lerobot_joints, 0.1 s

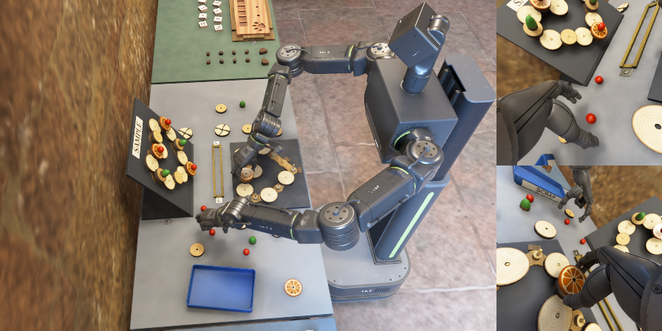R joints 75 27 -92 99 46 -59 53, 537 6 65, 0 0 -100, 86 51 0, 49, tips 13 7 105, 20 69 106, 5 68 106, -8 34 49, -18 33 44. L joints 88 39 -112 72 93 -31 5, 653 202 54, 0 0 -100, -87 49 0, 71, tips 13 2 104, 20 -81 105, 6 -81 105, -8 -34 55, -18 -33 50. Torso joints 697. Base. Camera 598 868 1259, -5 -60 -80, -100 7 1
{"right_j1.pos": 74.9, "right_j2.pos": 26.9, "right_j3.pos": -91.6, "right_j4.pos": 99.5, "right_j5.pos": 46.2, "right_j6.pos": -58.6, "right_j7.pos": 52.5, "right_grip.pos": 60, "right_thumb_x.pos": 12.6, "right_thumb_y.pos": 7.4, "right_thumb_z.pos": 104.5, "right_index_x.pos": 19.7, "right_index_y.pos": 69.3, "right_index_z.pos": 105.6, "right_middle_x.pos": 5.2, "right_middle_y.pos": 67.8, "right_middle_z.pos": 105.5, "right_ring_x.pos": -7.9, "right_ring_y.pos": 34.2, "right_ring_z.pos": 48.6, "right_little_x.pos": -17.8, "right_little_y.pos": 33.2, "right_little_z.pos": 44.2, "left_j1.pos": 88.2, "left_j2.pos": 38.6, "left_j3.pos": -111.5, "left_j4.pos": 71.6, "left_j5.pos": 93.2, "left_j6.pos": -31.0, "left_j7.pos": 4.8, "left_grip.pos": 88, "left_thumb_x.pos": 12.8, "left_thumb_y.pos": 2.4, "left_thumb_z.pos": 104.4, "left_index_x.pos": 20.3, "left_index_y.pos": -80.8, "left_index_z.pos": 105.4, "left_middle_x.pos": 5.6, "left_middle_y.pos": -81.0, "left_middle_z.pos": 105.3, "left_ring_x.pos": -8.1, "left_ring_y.pos": -33.8, "left_ring_z.pos": 55.4, "left_little_x.pos": -17.9, "left_little_y.pos": -32.8, "left_little_z.pos": 49.9, "t1.pos": 697.0, "forward.pos": 0.0, "left.pos": 0.0, "turn_left.pos": 0.0}

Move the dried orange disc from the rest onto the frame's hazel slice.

{"right_j1.pos": 74.9, "right_j2.pos": 26.9, "right_j3.pos": -91.6, "right_j4.pos": 99.5, "right_j5.pos": 46.4, "right_j6.pos": -58.6, "right_j7.pos": 52.5, "right_grip.pos": 42, "right_thumb_x.pos": 13.6, "right_thumb_y.pos": 19.3, "right_thumb_z.pos": 103.7, "right_index_x.pos": 18.9, "right_index_y.pos": 63.5, "right_index_z.pos": 105.5, "right_middle_x.pos": 5.2, "right_middle_y.pos": 60.9, "right_middle_z.pos": 104.4, "right_ring_x.pos": -7.9, "right_ring_y.pos": 35.1, "right_ring_z.pos": 47.2, "right_little_x.pos": -17.8, "right_little_y.pos": 34.1, "right_little_z.pos": 43.6, "left_j1.pos": 85.7, "left_j2.pos": 36.8, "left_j3.pos": -110.5, "left_j4.pos": 67.6, "left_j5.pos": 94.5, "left_j6.pos": -30.1, "left_j7.pos": 1.7, "left_grip.pos": 87, "left_thumb_x.pos": 12.8, "left_thumb_y.pos": 2.3, "left_thumb_z.pos": 104.5, "left_index_x.pos": 20.2, "left_index_y.pos": -80.9, "left_index_z.pos": 105.4, "left_middle_x.pos": 5.6, "left_middle_y.pos": -80.5, "left_middle_z.pos": 105.3, "left_ring_x.pos": -8.1, "left_ring_y.pos": -33.8, "left_ring_z.pos": 55.4, "left_little_x.pos": -17.4, "left_little_y.pos": -33.2, "left_little_z.pos": 49.5, "t1.pos": 697.0, "forward.pos": 0.0, "left.pos": 0.0, "turn_left.pos": 0.0}
